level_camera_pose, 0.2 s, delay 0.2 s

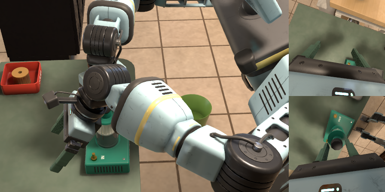R -107 806 848, -2 100 -1, 81 2 59, 52. L -192 733 644, -57 82 -8, -13 0 99, 100. Base. Camera 1786, 0 67 74, 100 0 0
R473701462498600499581502559052 L452683411443582492487500599100 B500500500

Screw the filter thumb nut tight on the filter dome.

R473691464484598492570517569066
